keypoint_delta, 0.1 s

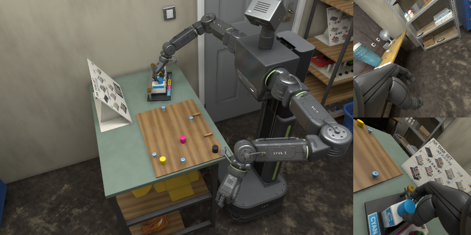R -182 997 1418, 0 100 0, -84 0 -55, 24, tips 13 19 104, 20 57 105, 5 55 105, -8 36 47, -18 35 43. L 109 895 503, 0 100 0, 61 0 80, 39, tips 13 -13 105, 20 -65 106, 6 -65 105, -9 -34 56, -18 -33 50. Base. Camera 1127, -5 69 72, 100 7 0

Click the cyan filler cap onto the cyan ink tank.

R500497499488501494511501508t500502500i500499500m500500500r500500500l500500500 L500500499503501505498501498t500500500i500500500m500499500r500500500l500500499 B500500500
